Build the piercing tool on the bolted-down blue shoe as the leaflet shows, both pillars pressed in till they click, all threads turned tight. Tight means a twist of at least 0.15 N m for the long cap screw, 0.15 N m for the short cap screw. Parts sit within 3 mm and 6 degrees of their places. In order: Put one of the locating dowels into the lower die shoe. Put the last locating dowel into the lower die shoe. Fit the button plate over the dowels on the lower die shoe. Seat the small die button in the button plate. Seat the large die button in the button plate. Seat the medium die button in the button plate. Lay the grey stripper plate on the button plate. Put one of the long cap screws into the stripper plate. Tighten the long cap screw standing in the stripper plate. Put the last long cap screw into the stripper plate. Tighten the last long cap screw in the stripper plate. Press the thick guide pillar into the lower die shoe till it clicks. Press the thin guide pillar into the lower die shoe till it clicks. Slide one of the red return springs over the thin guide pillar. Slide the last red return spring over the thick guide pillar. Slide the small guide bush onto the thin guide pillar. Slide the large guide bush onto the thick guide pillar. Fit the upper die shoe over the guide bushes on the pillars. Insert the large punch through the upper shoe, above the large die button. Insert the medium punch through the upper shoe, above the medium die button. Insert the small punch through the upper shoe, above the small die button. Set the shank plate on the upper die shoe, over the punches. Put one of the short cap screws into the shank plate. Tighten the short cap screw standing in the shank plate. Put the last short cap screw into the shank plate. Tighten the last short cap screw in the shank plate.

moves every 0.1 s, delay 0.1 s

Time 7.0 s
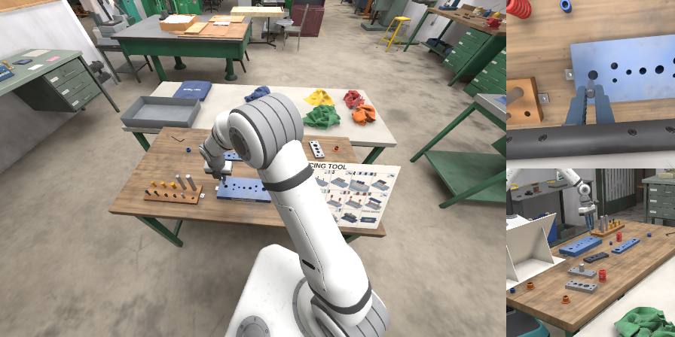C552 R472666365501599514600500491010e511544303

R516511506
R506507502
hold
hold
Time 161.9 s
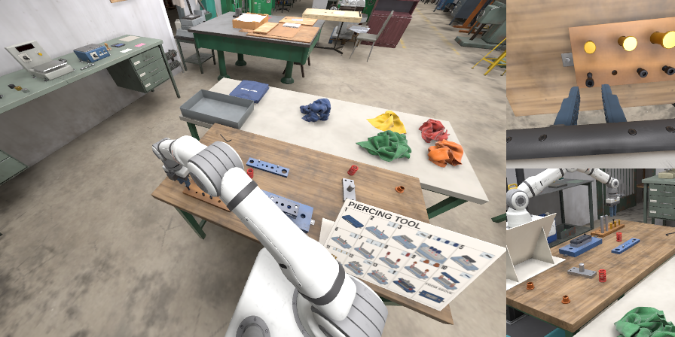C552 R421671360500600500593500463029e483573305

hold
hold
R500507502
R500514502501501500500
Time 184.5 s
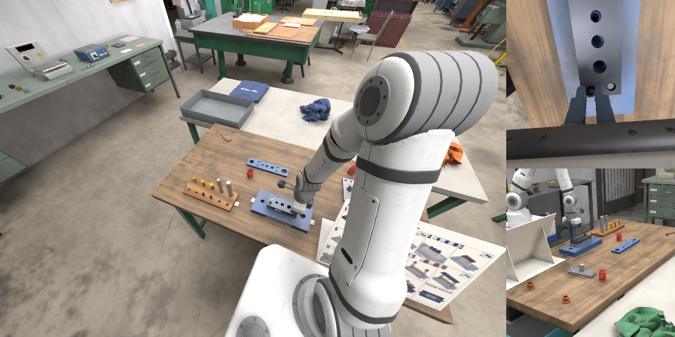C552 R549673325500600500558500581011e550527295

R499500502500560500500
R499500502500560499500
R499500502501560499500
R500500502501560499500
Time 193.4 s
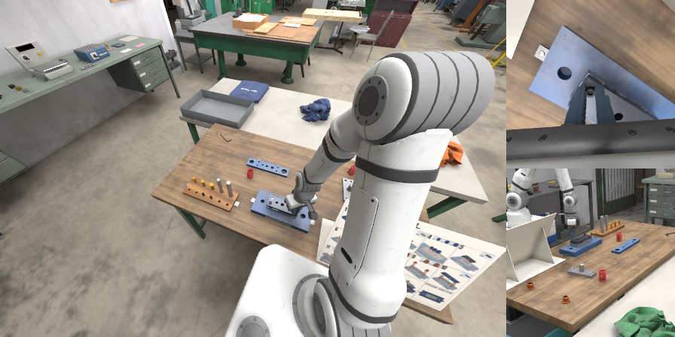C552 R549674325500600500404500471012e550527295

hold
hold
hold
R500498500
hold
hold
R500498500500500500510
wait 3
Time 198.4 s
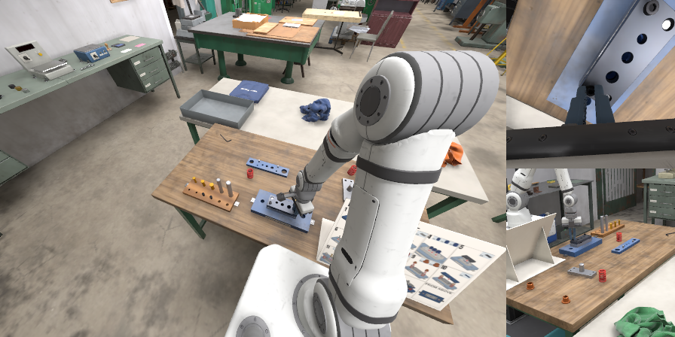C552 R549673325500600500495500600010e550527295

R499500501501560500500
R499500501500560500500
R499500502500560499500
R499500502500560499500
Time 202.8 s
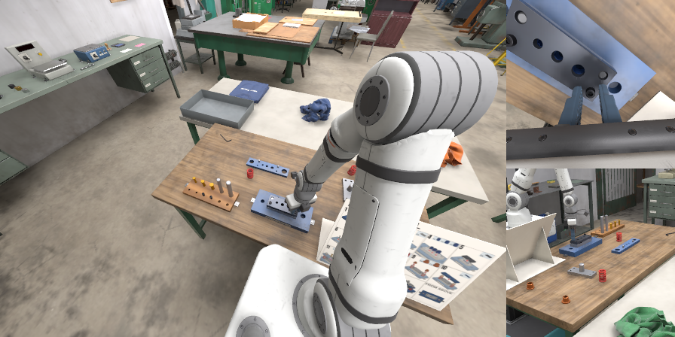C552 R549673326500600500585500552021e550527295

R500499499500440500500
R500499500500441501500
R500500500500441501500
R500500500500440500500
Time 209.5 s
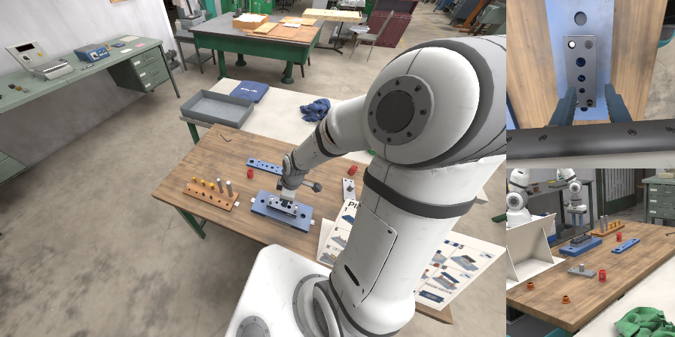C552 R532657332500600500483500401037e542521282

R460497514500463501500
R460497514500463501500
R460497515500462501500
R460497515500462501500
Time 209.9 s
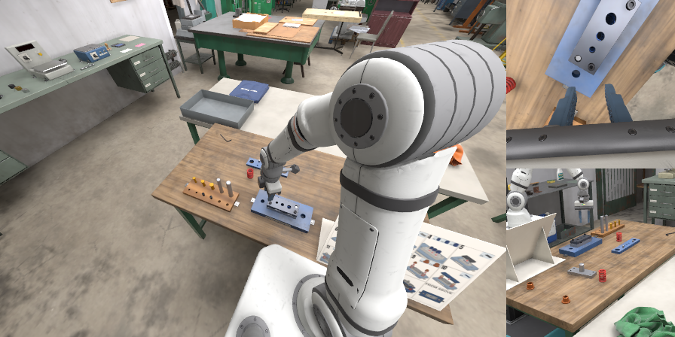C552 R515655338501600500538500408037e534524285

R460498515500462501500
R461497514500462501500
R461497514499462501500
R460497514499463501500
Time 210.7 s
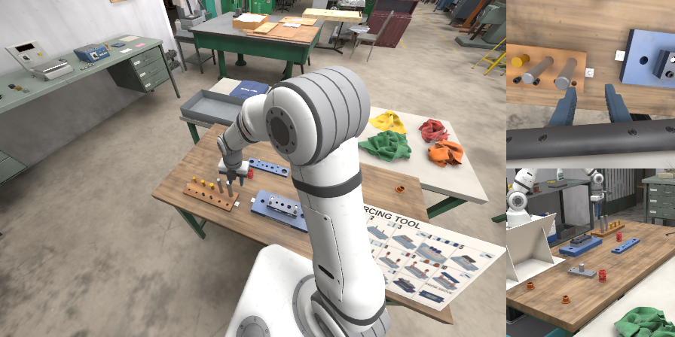C552 R481653350500600499600500493037e518533293

R484499506500484500500
R493500503500493500500
hold
hold
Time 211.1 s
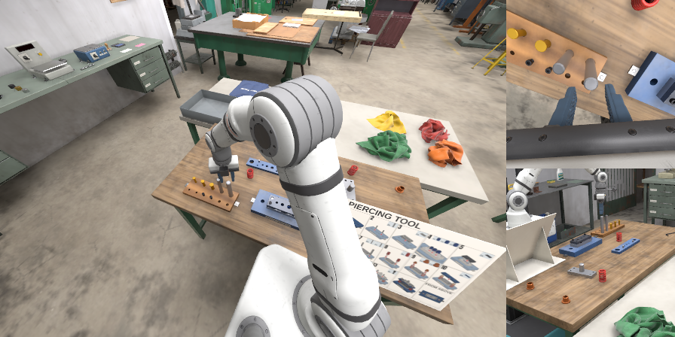C552 R475652352500600499599500514037e516535294

hold
hold
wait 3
R500511500
R501523501501499500500
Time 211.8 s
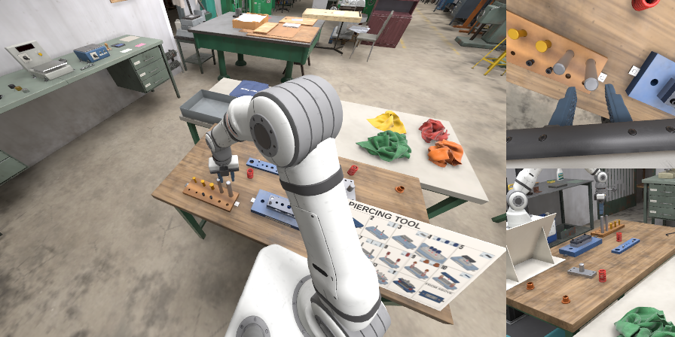C552 R475653352500600499599500513037e515535295

R501536501
R500543501
R500540500
R500531500
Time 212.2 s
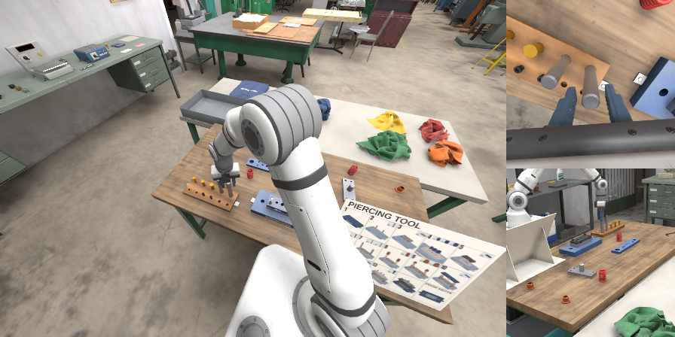C552 R475669353500600500599500514037e510543302

R500521499
R500515499
R500508500
hold
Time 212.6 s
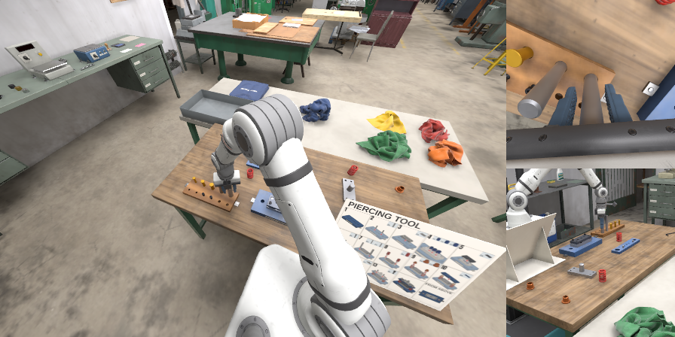C552 R475677352500600500599500514037e508547305

hold
hold
R500500500500501500463
hold
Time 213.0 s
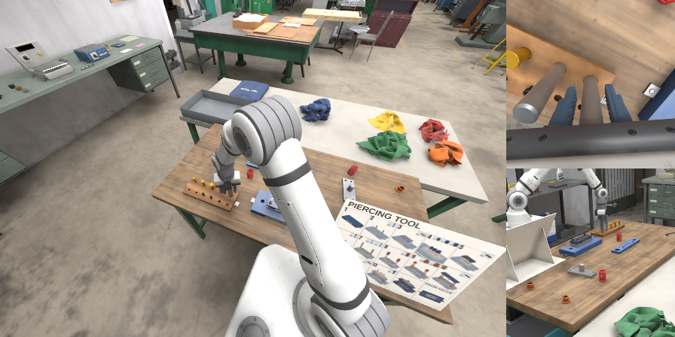C552 R475678352500600500599500513035e508547305

hold
hold
hold
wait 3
R500491500
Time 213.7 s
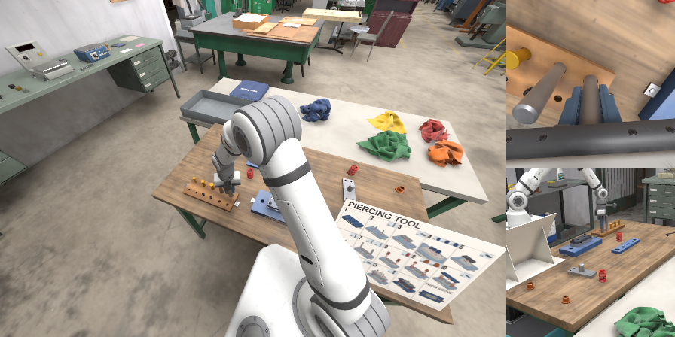C552 R475678353500600500599500513021e508547305

R500480500
R502468499500502500500
R505461498500506500500
R515458495500512500500
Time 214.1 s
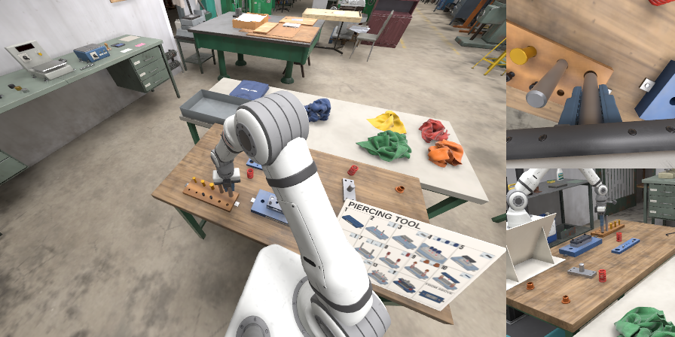C552 R476668352500600500599500511021e512540300

R526459492500516500500
R537468488500518500500
R544478486500518500500
R548488484500518500500
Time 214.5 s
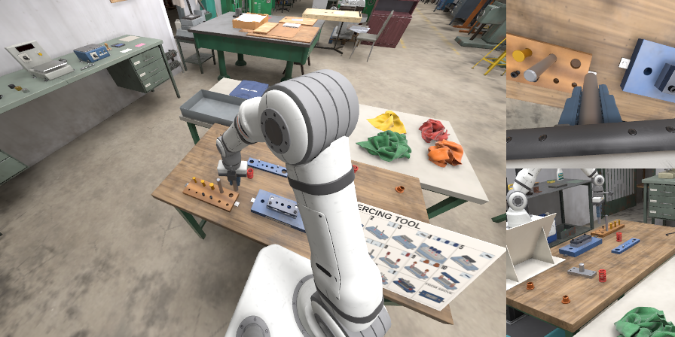C552 R488654348500600500599500487021e524529290

R550494484500518500500
R550497483500519499500
R550498483500519499500
R550498484500518499500
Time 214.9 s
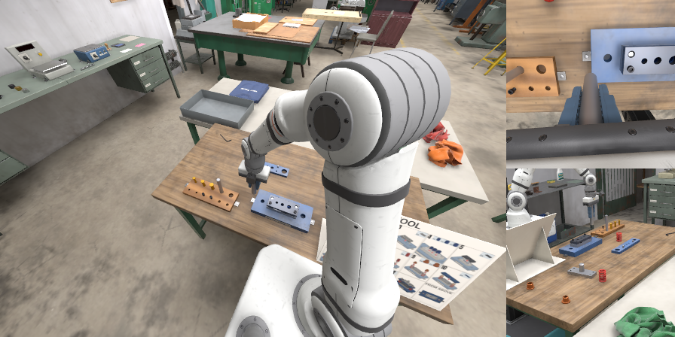C552 R509651341500600500592501461021e535523283

R551498484499518500500
R551498484499518500500
R550498483500518499500
R550499483500518499500
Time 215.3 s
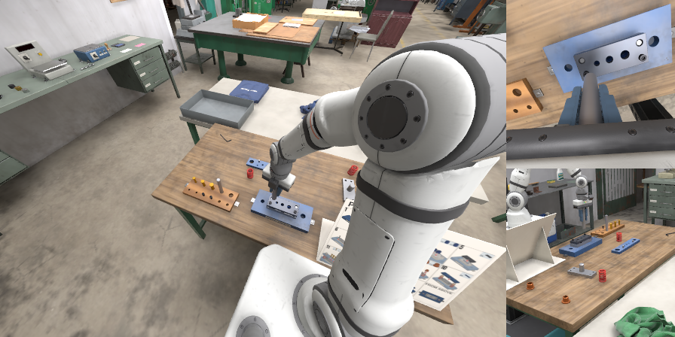C552 R531651334499600500578501437021e545519277

R550502484500518499500
R548510485500518499500
R543520487500518499500
R533530490500518500500
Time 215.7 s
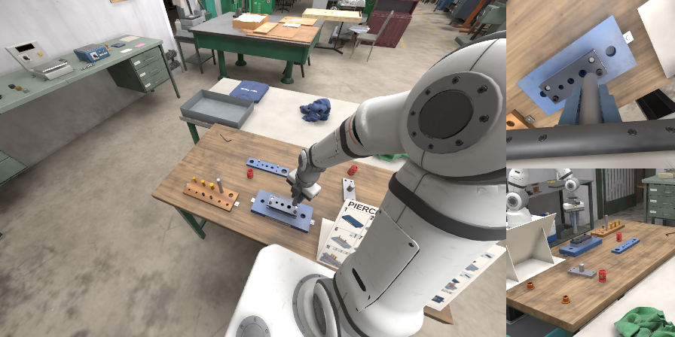C552 R552654328500600500558500419021e552519277

R522536493500516500500
R511530497500511499500
R503520499500507499500
R500508499
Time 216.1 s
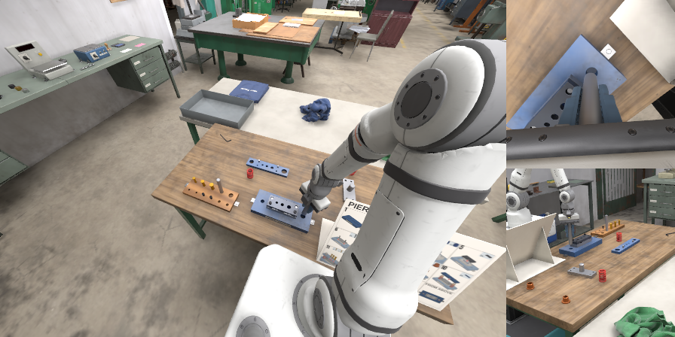C552 R560668325500600500541500409021e556524289

R500502499500501500500
hold
hold
hold
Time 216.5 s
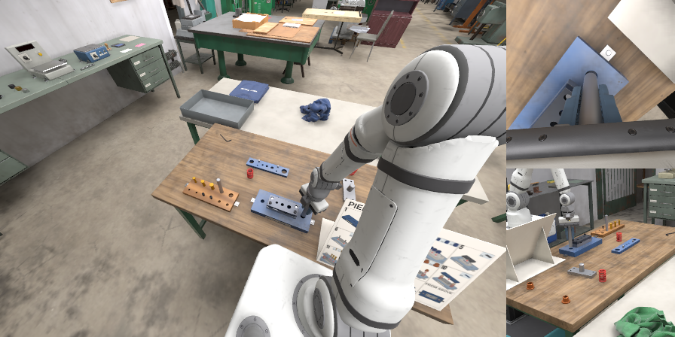C552 R560669325500600500539500408021e556525290

R500501499
R500503499
R500504499
R500504499
R500504499
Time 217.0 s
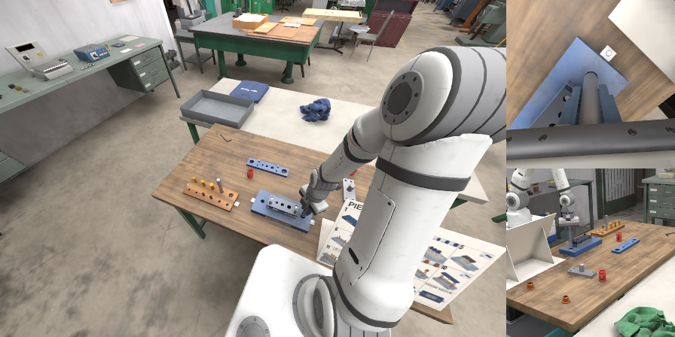C552 R560671325500600500539500408021e556526292

R500504500
R500505500
R500505500
R500505500
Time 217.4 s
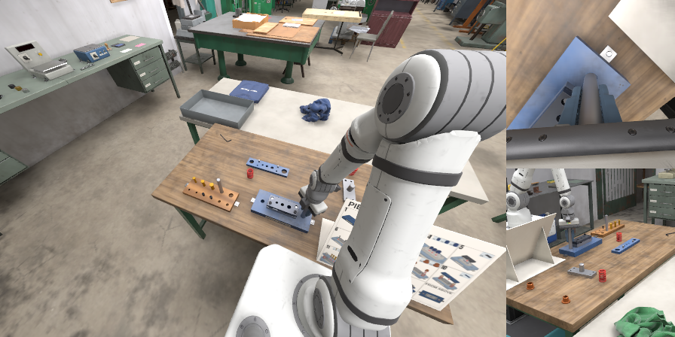C552 R560674325500600500539500408021e557527295

R500504500
R500504500
R500504500
R500504500
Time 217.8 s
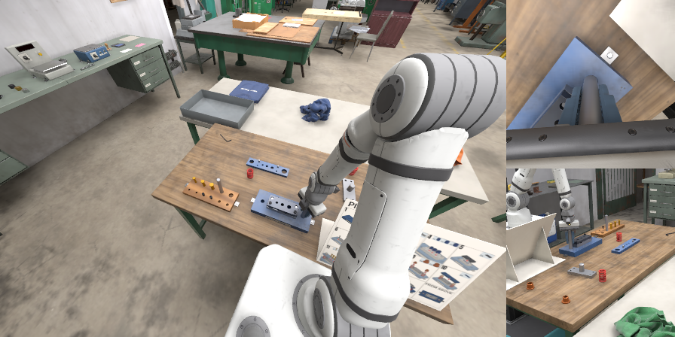C552 R560676325500600500539500408021e557529297

R500504500
R500505500
R500506500
R500508500
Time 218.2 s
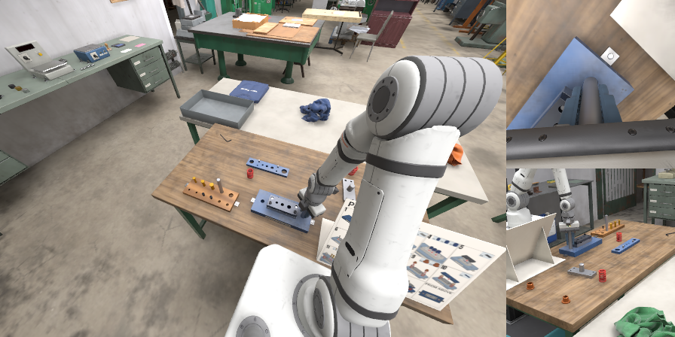C552 R560677325500600500539500408021e557530299

R500511500
R500513500
R500498501
R500498501
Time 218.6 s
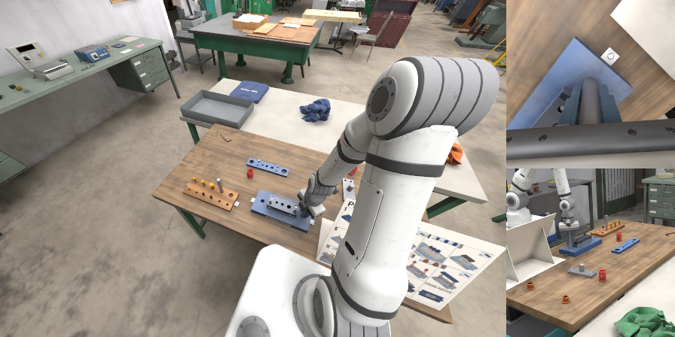C552 R560678325500600501539501408022e557530299

hold
hold
hold
hold
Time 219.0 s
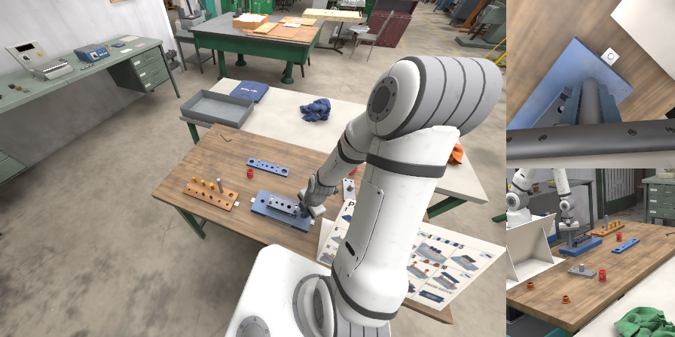C552 R560678324500600501539501408021e557530298

R500497500
hold
R500496500
hold
hold
R500498500499501500510
R500499500
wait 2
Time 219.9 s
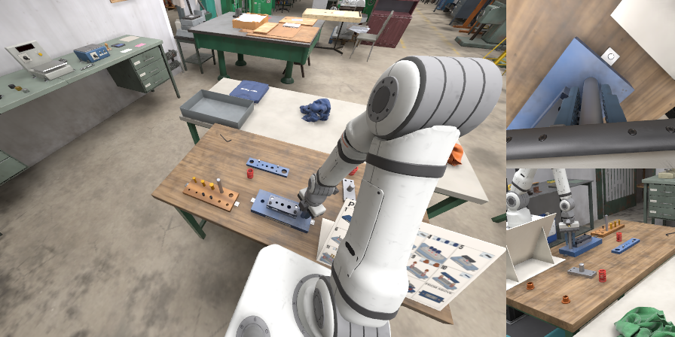C552 R560677325500600500539500408031e557530298

hold
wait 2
R500489500
R500477500
R500462500
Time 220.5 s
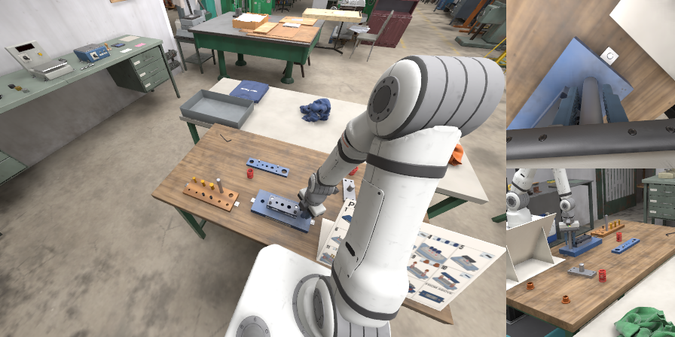C552 R560674324500600500539500408031e557527293

R499452500
R494449502500498500500
R486453504500496500500
R470468510500493500500
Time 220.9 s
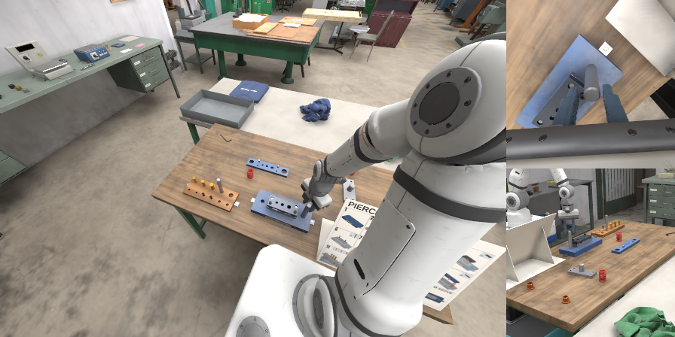C552 R558655325500600500540500408031e553517273

R455484516500490500503
R447496519499488500500
R446501519499487500500
R447504518500487501500
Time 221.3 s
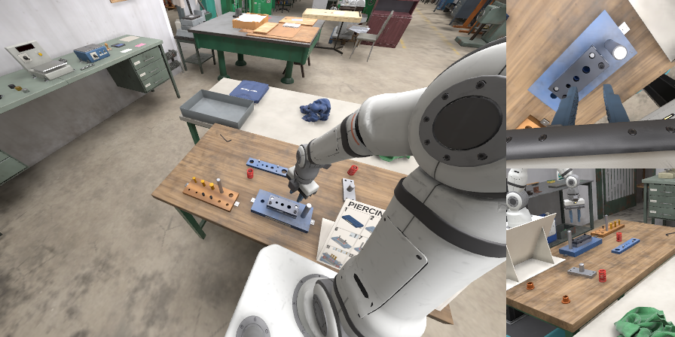C552 R539648332501600500553500415034e546518274

R446505518500488501500
R446505519500488501500
R446505519500487500500
R446505518500487501500
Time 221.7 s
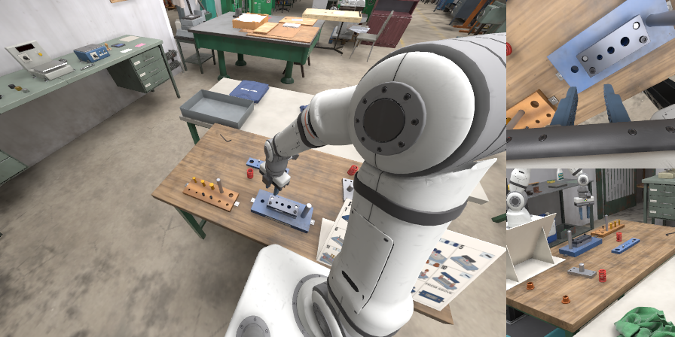C552 R517649339500600500568499427034e536522282

R446505518500488501500
R446505518500488501500
R446505518500487501500
R447504518500487501500
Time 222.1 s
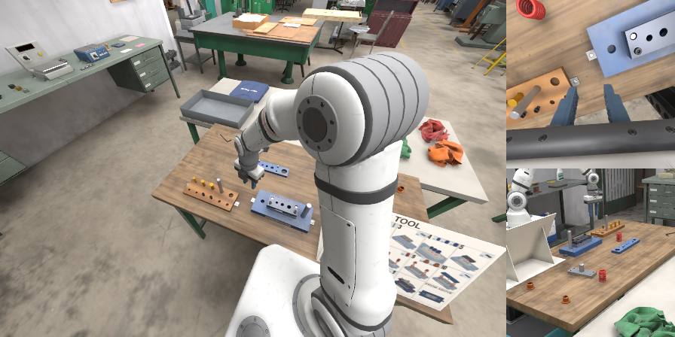C552 R493651347500600500580499441034e524529290

R448504518500488500500
R449504517501489500500
R453504516501489501500
R465502512500492501500
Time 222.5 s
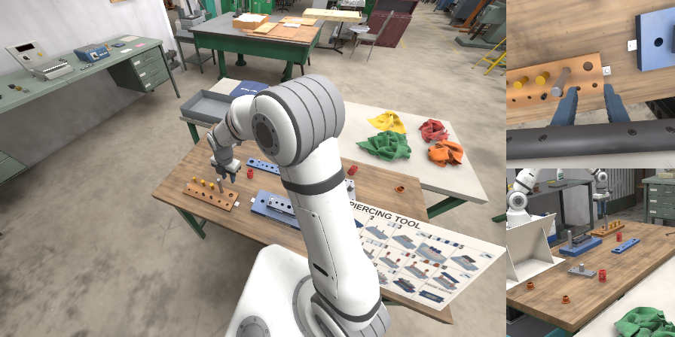C552 R471653354501600500590499456034e512538296

R478501508500495501500
R490501504
hold
R500500500500500500500
